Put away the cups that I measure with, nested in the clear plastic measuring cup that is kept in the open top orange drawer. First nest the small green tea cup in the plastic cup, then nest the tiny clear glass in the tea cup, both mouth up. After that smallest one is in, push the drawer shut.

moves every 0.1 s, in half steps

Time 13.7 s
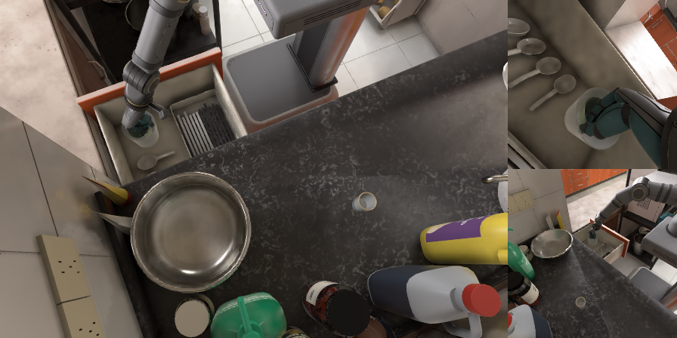C574 R436723341524596512415527455000t514527606i516537598m504536595e485614387

hold
hold
hold
hold
hold
Rt494493499i499506504m498509506
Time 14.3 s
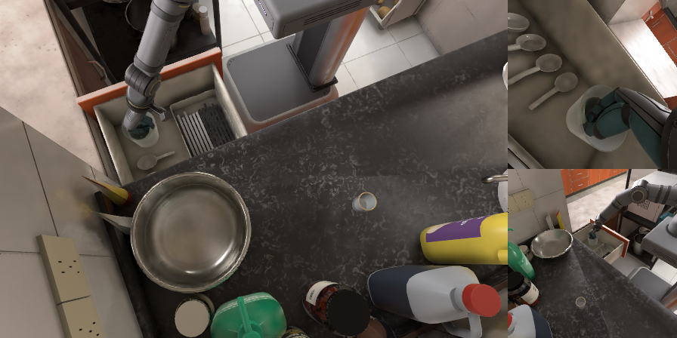C574 R436725342524596512415527455000t514527606i516537598m504536595e485616387

Rt494495498i499509504
Rt496495498i499510505m498509506
Rt499491499m498506504
R500500502t501490500i500501502m499502503
Rt502490501i500500501
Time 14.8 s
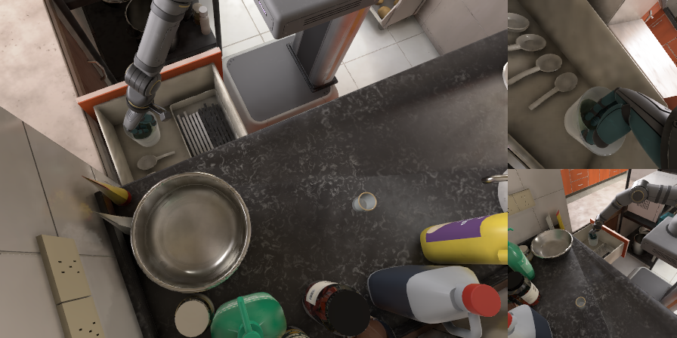C574 R436725342524596512415527455017t509518604i515547603m501547603e485616387

Rt503499501i500500501m500500501
Rt503505501m500500501
Rt503505502m501501502
Rt501506501
Rt499506500m500499500
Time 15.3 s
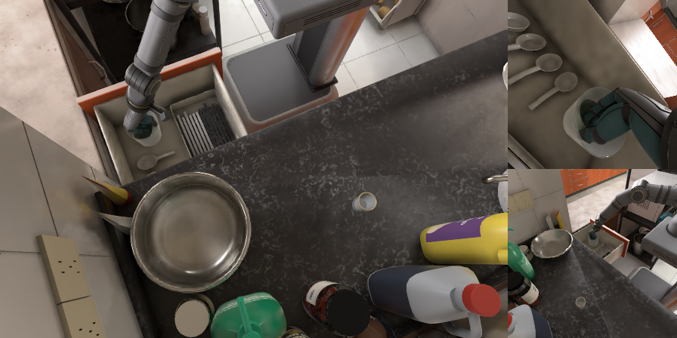C574 R436726342524596512415527455016t512519605i515547604m502547606e485616387

Rt500507499
hold
Rt502503498
Rt501499499
Rt501494499
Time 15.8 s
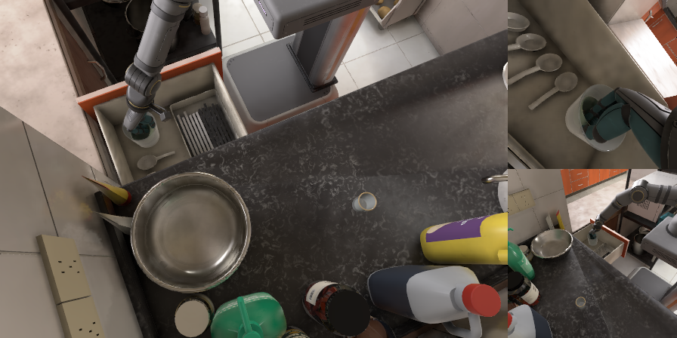C574 R436726342524596512415527455009t512525604i515547604m501547605e485616387

Rt500490500
R500494500t499489501
R502484502
R502472502t500498502
R502462502t502504502
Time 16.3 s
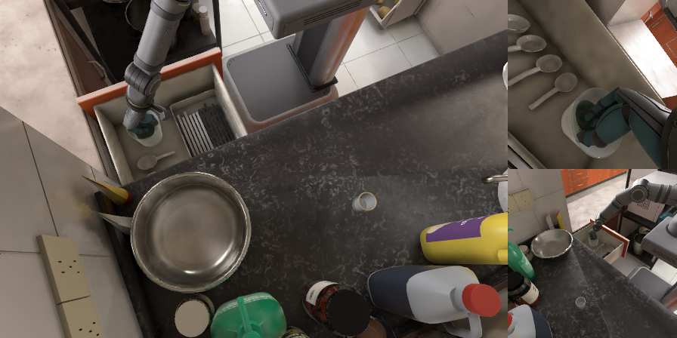C574 R437724342524596512415526455021t512514605i515547604m501546605e485614387

R502454502t500508501
R500442500t497509499i501500501m501500500
R500430500t495508498i502500501
R498414500m502500500
R498406500i501499500
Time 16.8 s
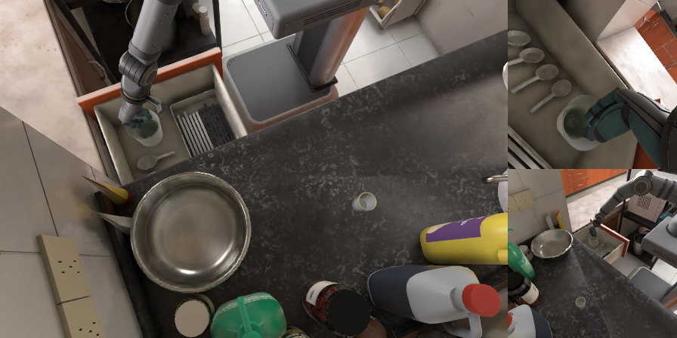C574 R437713342523596512415526455010t508525605i517547605m502547605e486604388

R498408502t499501499
R498424502
R500452502
hold
R500490502t500501500
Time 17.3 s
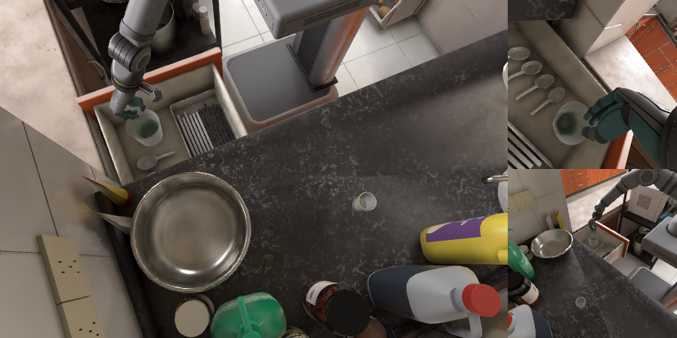C574 R437700342524596512415526455008t508526604i517547605m503547605e488595391

hold
hold
hold
Rt500499500i501501500
Rt500493501i500510502m500496496
Rt502481503i499525503m501488483
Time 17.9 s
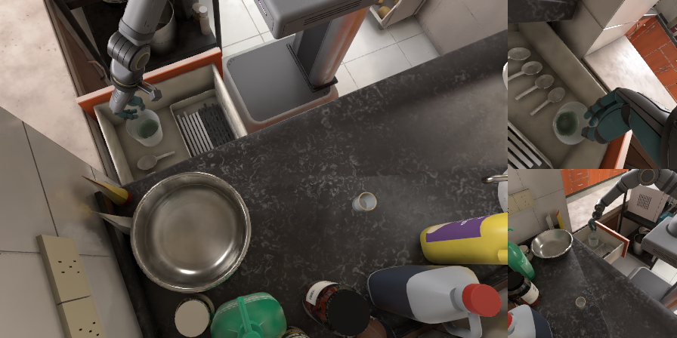C574 R437699342524596512415527455013t508523604i518552607m503544603e488594391

Rt504470501i498535500m502488467
Rt505470498i496532496m501495464
Rm501501477
Rm500502491
Rm500501497
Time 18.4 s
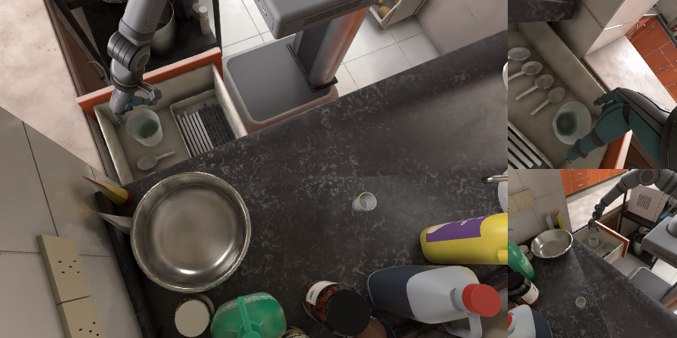C574 R436699342524596512415527455059t513490604i514589604m505536564e488594391

Rm500501498
R504492498500498500500t500504501i499491501
R517474493498492502500t500510501i499485501
R535450487496484504500t500513501i500485501
R556420479492474503500t500512500i500487500
R573400472490466505500t500511500i500487500
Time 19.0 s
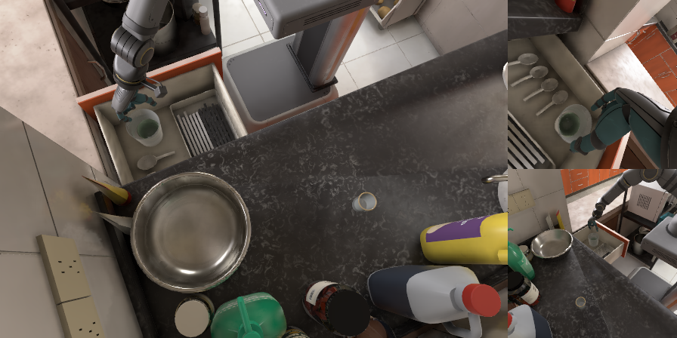C574 R441693340521597512418524449039t513503605i513572605m505537563e491589392

R585388467490462505500t500512500i500488500
R593388464489460507500t500512500i500488500
R602392460488458505500t500510500i500493500
R610400457488456505500t500509500i500495500
R616410455488456505500t500501500i500499500
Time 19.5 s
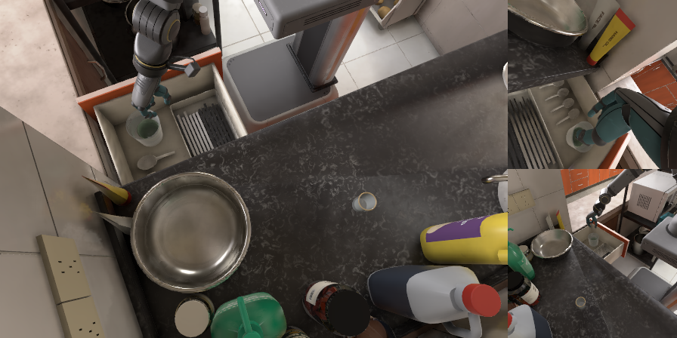C574 R456675333515598509431517429018t513517605i513558605m505537563e500572400

R622420452490458505500t500503499i500493499m500500499
R629432450490462505500t500503500i500498500m500500499
R635444447490466505500t500503500
R637456445490468505500t500507499i501496499m500500499
R641468445492468503500t500503500i500501500m500500501
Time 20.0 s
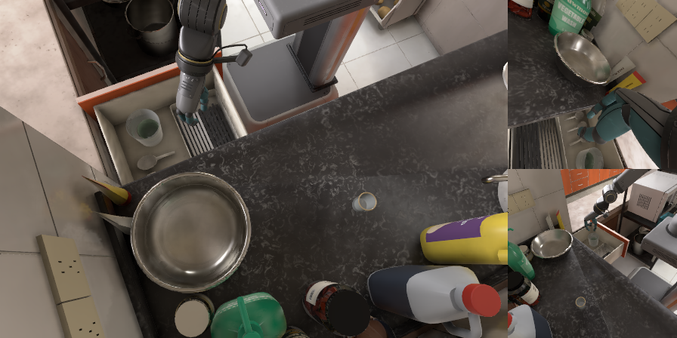C574 R483660323509600505454508412010t513522604i513553605m505537562e510565404

R641480443492470503500t500503499i500498499m500500501
R643488444492470503500t499499501i499503501
R643494444492472503500
R643498444492472503500
R643498444492472503500
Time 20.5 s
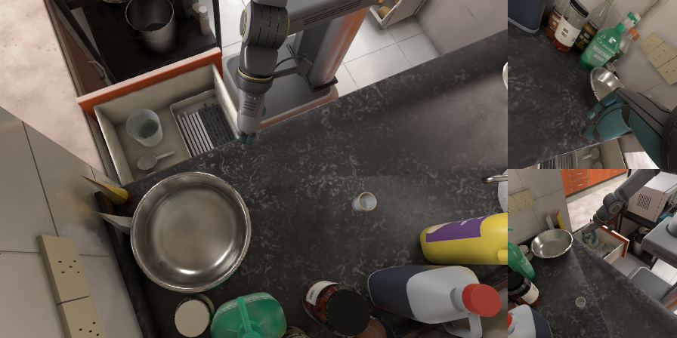C574 R511657312505600501472502404010t512523605i513555606m505537562e520565401

R643498444490470503500
R643498444490470503500
R643500446490470503500
R641498443492472505500
R643500444492472505500
